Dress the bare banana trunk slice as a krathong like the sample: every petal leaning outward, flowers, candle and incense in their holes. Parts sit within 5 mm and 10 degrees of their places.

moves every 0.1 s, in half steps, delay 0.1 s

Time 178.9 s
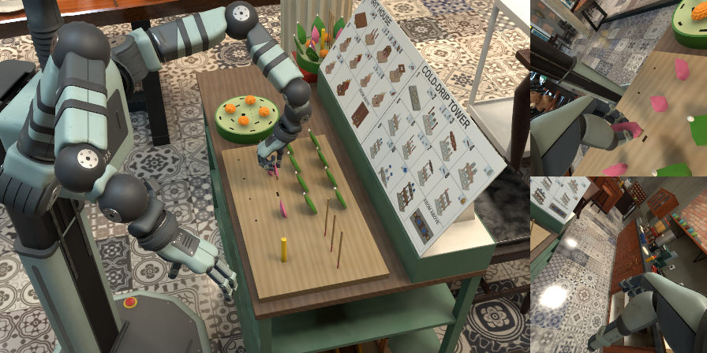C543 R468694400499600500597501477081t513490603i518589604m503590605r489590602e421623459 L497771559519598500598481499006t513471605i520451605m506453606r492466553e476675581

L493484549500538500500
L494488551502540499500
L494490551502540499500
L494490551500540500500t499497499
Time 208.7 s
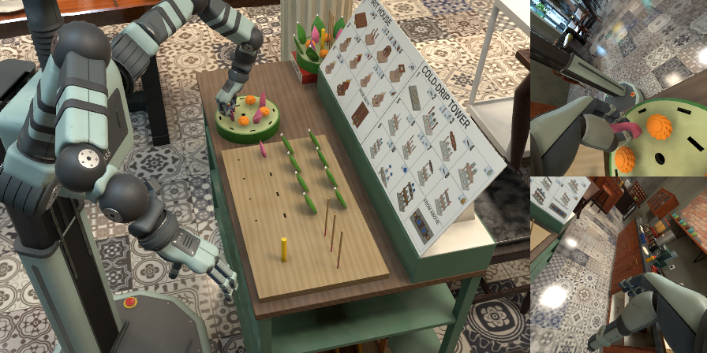C543 R468693400499600500597501477081t513490603i518589604m503590605r489590602e421623458 L462783631514599509579484559006t513471604i521452605m505452605r492465552e443680618

L496504498
Lt501498500
L499500498t500499500i500501500m500501500
Lt500501500i500499500m500499500
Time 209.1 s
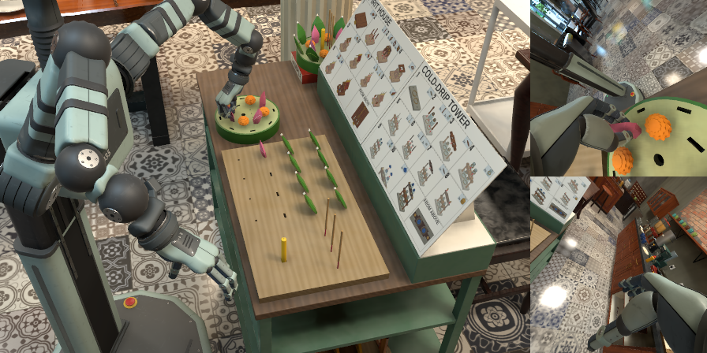C543 R468693400499600500597501477081t513490603i518589604m503590605r489590602e421623458 L462784631514599509579484559007t513471604i521452605m505452605r492465552e444681618

hold
Lt500501500i500498500m500498500
Lt500501500m500498500
Lt500503500i500497500m500496500
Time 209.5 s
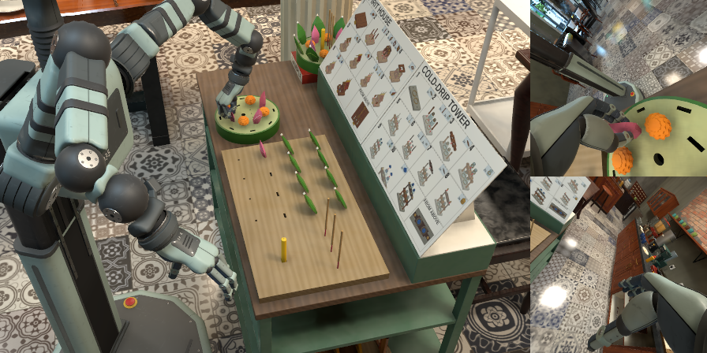C543 R468693400499600500597501477081t513490603i518589604m503590605r489590602e421623458 L462784631514599509579484559009t513472604i521451606m505450605r492465552e444681618

Lt500507500i500492500m500493500r500500501
Lm500493500r500501502
Lt500504500
Li499498500r500501502
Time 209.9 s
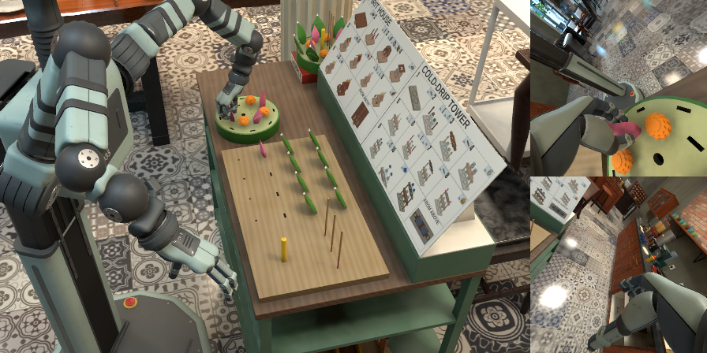C543 R468693400499600500597501477081t513490603i518589604m503590605r489590602e421623458 L462784631514599509579483559022t513478604i521444606m505444605r492466554e444681618

hold
L496494498r500500501
L493480497
L494464495
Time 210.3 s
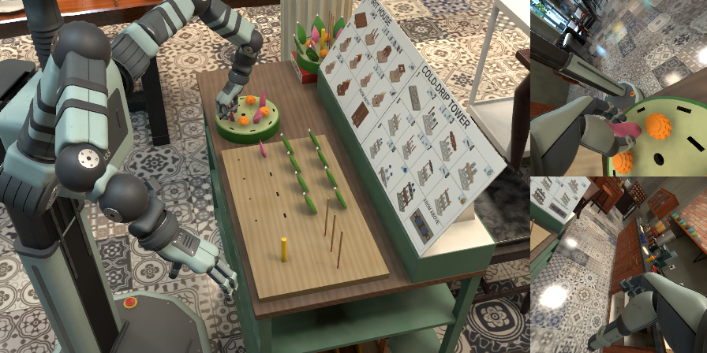C543 R468694400499600500597501477081t513490603i518589604m503590605r489590602e421623458 L462782631514599509579483559024t513479604i520443606m505442605r492466555e443680618

L497450485500502500500
L502446472500506500500
L522462448502516499500
L540482428503524501500
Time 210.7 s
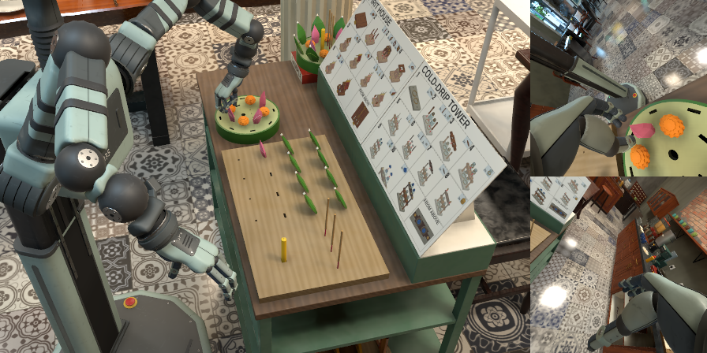C543 R467693400499600500597501477081t513490603i518589604m503590605r489590602e421623458 L464773625515598509582483555024t513479604i520443606m505442605r492466555e440675619

L551498416503526501500
L553502412502526499500
L553504415501528497500
L551504419501528497500
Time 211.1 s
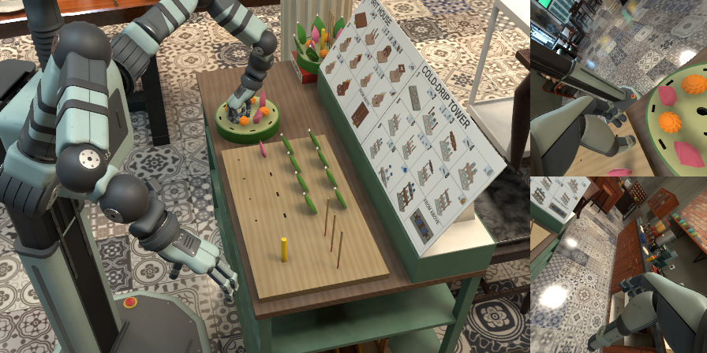C543 R468694400499600500597501477081t513490603i518589604m503590605r489590602e421623458 L476774608517598507591482537024t513479604i520443606m505442605r492466555e452671611

L544504426499524498500
L537504438499520498500
L526508457502514499500
L516510474502508499500
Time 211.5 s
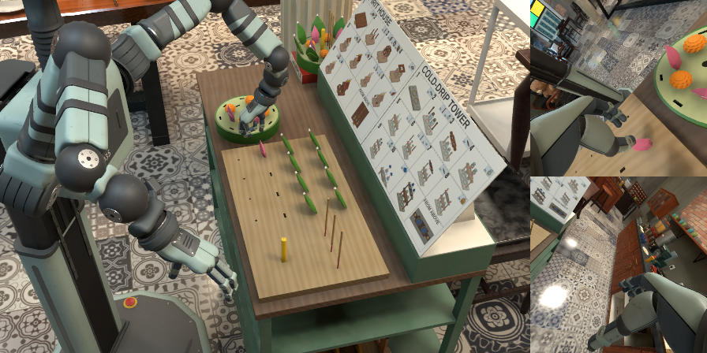C543 R468694400499600500597501477081t513490603i518589604m503590605r489590602e421623459 L484775595518598505595481523024t513479604i520443606m505442605r492466555e463671601

L508506487
hold
hold
hold
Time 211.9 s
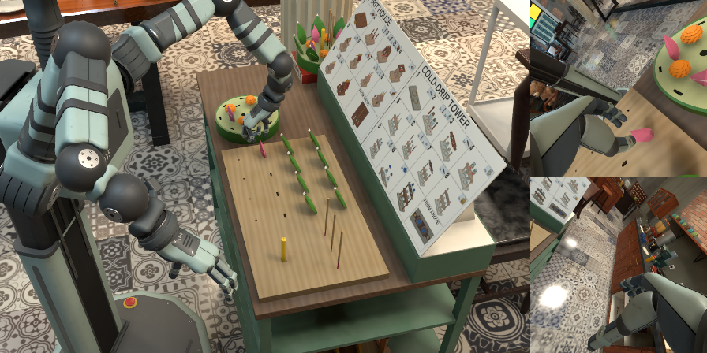C543 R468693400499600500597501477081t513490603i518589604m503590605r489590602e421623459 L486776593519598505596481522024t513479604i520443606m505442605r492466555e464671600

L500512500
L503526501
L504538499
L506544501499500498500t500498500i500502500m500502500
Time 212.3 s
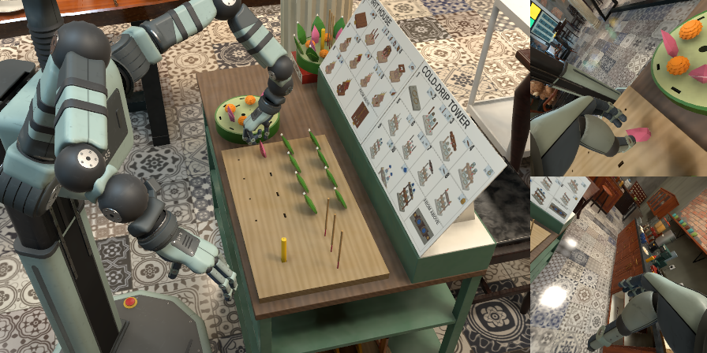C543 R468693400499600500597501477081t513490603i518589604m503590605r489590602e421623459 L487781593518598505596481522024t513479604i520443606m505442605r492466555e466675598

L506540501t500497500
L503528501r500500499
L500514500t499500500r500500501
Lt500498499i500502499m500502499r500500499
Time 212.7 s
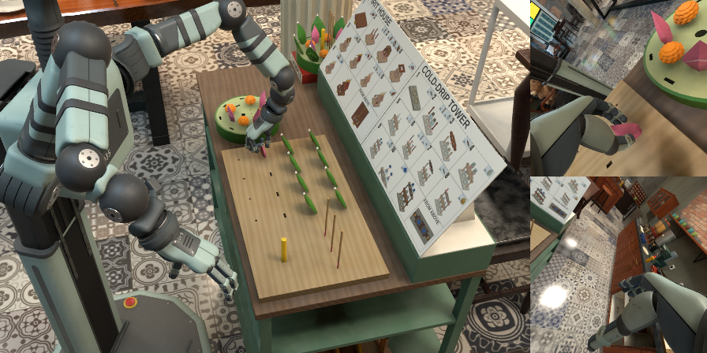C543 R468693400499600500597501477081t513490603i518589604m503590605r489590602e421623459 L488788594519598505596480522020t513476604i520444606m505444605r492466555e468680596

Lt500499500i500501500m500501500r500500501
Li500502500m500502500
Lt500497500i500504500m500504500
Lt500496500i500505500m500505500
Li500505500m500505500
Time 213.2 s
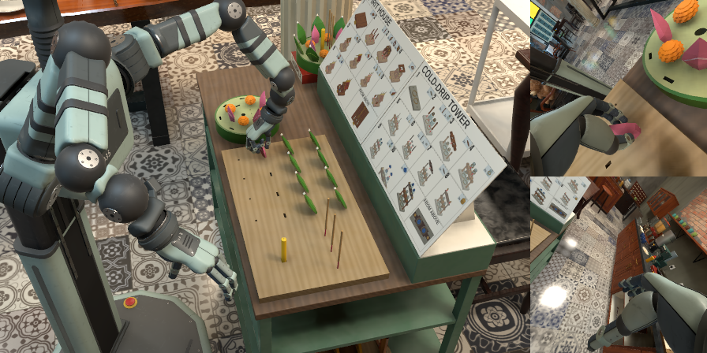C543 R468693400499600500597501477081t513490603i518589604m503590605r489590602e421623459 L488788594519598505596480522014t513474604i520448605m505447605r492466556e468680596

Lt500497500i500505500m500505500
Lt500497500i500505500m500505500
Lt500501500i500505500m500505500
Lt500498499i500501499m500501499r500500499
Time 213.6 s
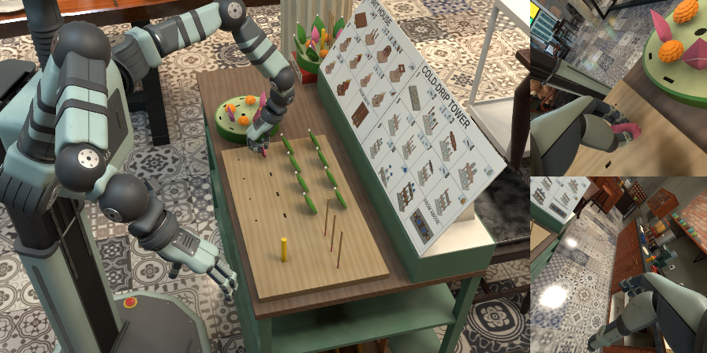C543 R468693400499600500597501477081t513490603i518589604m503590605r489590602e421623459 L488788594519598505595480522007t513473605i520453606m506453606r492466556e468680596

L499496498t500497499r500500498
L499484498
L497468499t500496499r500500498
L496448501i500501500
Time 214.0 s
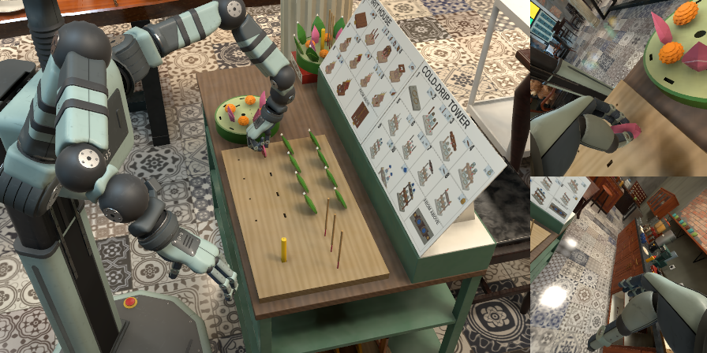C543 R468694400499600500597501477081t513490603i518589604m503590605r489590602e421623459 L488785594519598505595480522007t513472604i520452605m506452605r492466554e467678597

L493432505500502500500
L490428517500514500500
L486434532501528502500
L480446548501536502500
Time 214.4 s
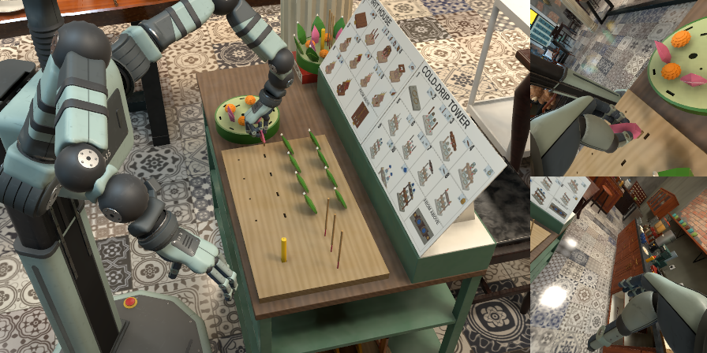C543 R468693400499600500597501477081t513490603i518589604m503590605r489590602e421623459 L487773596520598503597480516007t513472604i520452605m506452605r492466553e464670599

L478456559500538500500
L473468567500538500500
L473476570500536500500
L471484571503536501500
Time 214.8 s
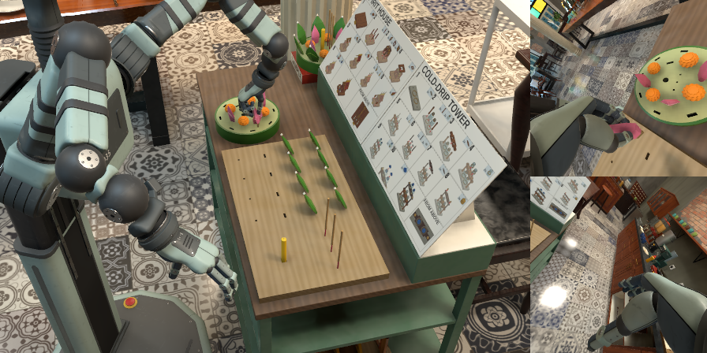C543 R468693400499600500597501477081t513490603i518589604m503590605r489590602e421623459 L481764611519598497597481486007t513472604i520452605m506452605r492466553e458661602

L472488573503536501500
L471492571500538500500
L471494571500538500500
L472496573500536500500
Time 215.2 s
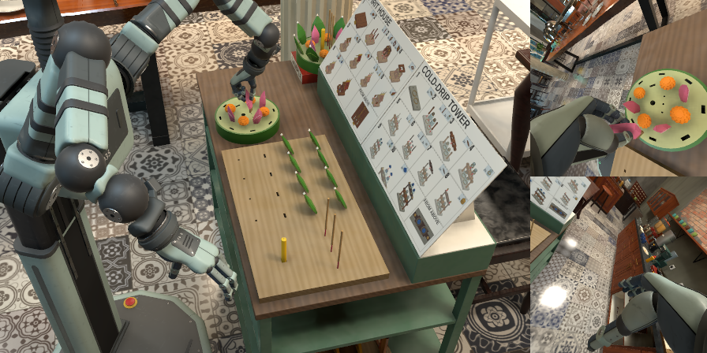C543 R468694400499600500597501477081t513490603i518589604m503590605r489590602e421623459 L476763626517598492590481461007t513472604i520452605m506452605r492466553e453658605

L472496573502536499500
L472500573502538499500
L473508570500538500500
L473518567500536500500
